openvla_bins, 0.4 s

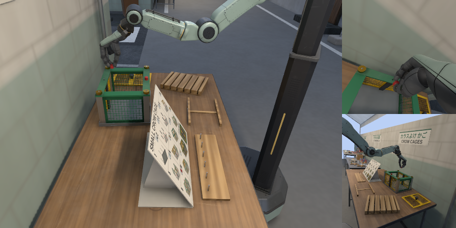R -289 -249 1200, -2 84 55, -97 -14 18, 6, tips 19 44 149, 31 71 150, 8 67 149, -13 51 68. Base. Camera 737, 3 -84 -55

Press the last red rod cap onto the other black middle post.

89 112 138 129 131 129 0 128 128 128 128 128 128 128 128 128 128 128 128 128 128 128
